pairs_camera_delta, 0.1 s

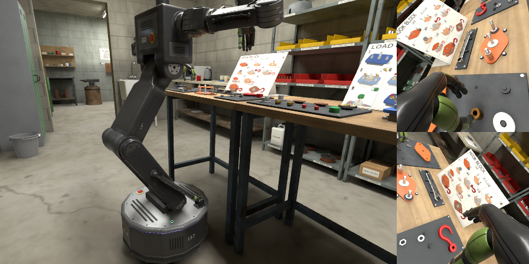R 231 -440 1131, 0 96 26, 40 -24 88, 96, tips 15 -12 123, 21 106 124, 4 106 125, -13 107 122, -28 104 102. L -76 -411 1676, 0 97 25, -94 -9 33, 42, tips 15 -18 124, 24 -76 126, 6 -75 125, -10 -40 66, -21 -39 60. Base. Camera 996, 1 -96 -26

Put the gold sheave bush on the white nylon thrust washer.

R: position x=+0 y=+0 z=+0 thumb thumb_x=+0 thumb_y=+0 thumb_z=+0 index index_x=+0 index_y=+0 index_z=+0 middle middle_x=+0 middle_y=+0 middle_z=+0 ring ring_x=+0 ring_y=+0 ring_z=+0 little little_x=+0 little_y=+0 little_z=+0 | L: position x=-5 y=+20 z=+15 rotation rx=+0.1 ry=+0.6 rz=+0.2 thumb thumb_x=+0 thumb_y=+0 thumb_z=+0 index index_x=+0 index_y=+0 index_z=+0 middle middle_x=+0 middle_y=+0 middle_z=+0 ring ring_x=+0 ring_y=+0 ring_z=+0 little little_x=+0 little_y=+0 little_z=+0 | base forward=+0 left=+0 turn_left=+0.0
